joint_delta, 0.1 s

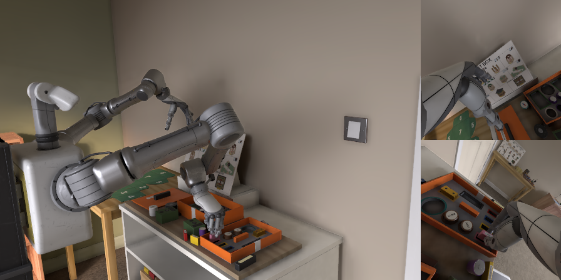R joints 105 49 -116 108 -88 85 -17, 509 -218 73, 0 5 -100, 0 -100 -5, 1, tips 17 38 133, 17 60 135, 7 49 68, -12 47 60. L joints 88 61 -49 113 75 -98 67, 648 186 389, 0 0 -100, -100 0 0, 104, tips 9 10 133, 25 -112 135, 6 -113 135, -11 -113 131. Torso joints 628. Base. Camera -212 -1167 665, 59 78 -21, 79 -61 -4

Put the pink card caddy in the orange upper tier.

R499492497493504507506499t501512496i502488496m500500500r500500500 B500500500
